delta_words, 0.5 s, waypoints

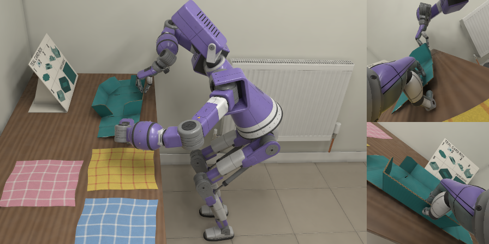R -156 958 1786, -10 99 0, -99 -10 -6, 0, tips 15 35 124, 20 47 124, 4 48 123, -12 47 122. L -188 1034 1489, -2 90 43, 5 43 -90, 27, tips 16 -17 106, 16 -77 107, 6 -43 74, -10 -40 66. Base. Camera 1051, 3 54 84, 100 -6 0

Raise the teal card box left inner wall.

R right 1 up 1 away 1 tipaway 0t505529487i498481490m501493496r501496498 L right 1 close 1t500499500i500500500m500500500r500500500 B500500500
